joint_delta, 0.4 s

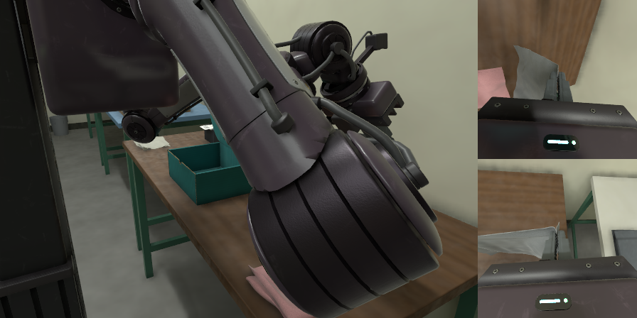R joints 6 51 -42 143 70 -91 165, 434 -241 289, 66 -13 -74, 0 -98 17, 3. L joints 14 14 -44 129 -13 -101 -29, 436 11 279, 58 -7 -81, 82 5 57, 2. Torso joints 840. Base. Camera -32 -578 446, 46 83 -33, 88 -48 0

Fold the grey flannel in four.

R513513497506485486523503 L502491505504501488491498 T483 B500500500
